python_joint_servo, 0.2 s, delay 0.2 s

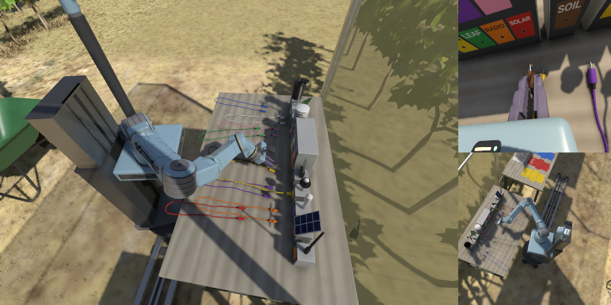R joints 56 77 72 119 57 -73 116, 640 -97 47, 76 -15 -63, -18 -98 1, 10. Torso joints 521. Camera 492 -643 812, -4 63 -77, 100 0 -6
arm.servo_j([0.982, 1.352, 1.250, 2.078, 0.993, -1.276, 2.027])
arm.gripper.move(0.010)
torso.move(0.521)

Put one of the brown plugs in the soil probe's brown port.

arm.servo_j([1.072, 1.347, 1.244, 1.944, 0.956, -1.040, 1.798])
arm.gripper.move(0.000)
